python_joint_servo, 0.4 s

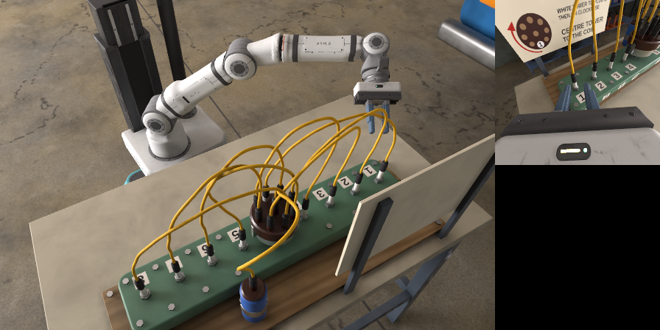R joints -45 45 41 -59 85 81, 694 358 180, 70 -52 -50, -59 -80 1, 24. Torso joints 197. Base. Camera 1095 -310 867, -55 36 -76, 57 82 -3
arm.servo_j([-0.779, 0.778, 0.717, -1.038, 1.479, 1.420])
arm.gripper.move(0.024)
torso.move(0.197)
base.move(0.000, 0.000, 0.000)

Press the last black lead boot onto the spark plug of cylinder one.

arm.servo_j([-0.866, 0.667, 0.745, -1.046, 1.597, 1.393])
